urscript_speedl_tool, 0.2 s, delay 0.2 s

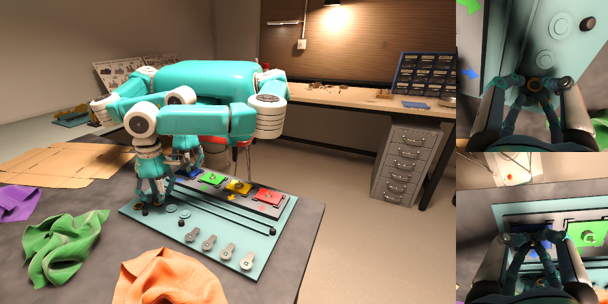R -135 374 635, -1 100 0, 18 0 -98, 14, tips 0 -13 122, 16 0 122, 0 15 122, -14 0 122. L -198 382 504, -1 100 1, 56 1 -83, 33, tips 0 23 123, 24 0 123, 0 -23 123, -23 0 123. Base. Camera 1221, -1 46 89, 100 3 0

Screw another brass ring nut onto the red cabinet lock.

speedl(in_tool([-0.004, 0.008, -0.040, -0.03, 0.00, -0.13]), a=5) # right
rq_move(255) # right
set_thumb([0.000, 0.000, 0.000]) # right
set_index([0.000, 0.000, 0.000]) # right
set_middle([0.000, 0.000, 0.000]) # right
set_ring([0.000, 0.000, 0.000]) # right
speedl(in_tool([0.000, 0.000, 0.000, 0.00, 0.00, 0.00]), a=5) # left
rq_move(188) # left
set_thumb([0.000, 0.000, 0.000]) # left
set_index([0.000, 0.000, 0.000]) # left
set_middle([0.000, 0.000, 0.000]) # left
set_ring([0.000, 0.000, 0.000]) # left
set_base([0.000, 0.000, 0.00])
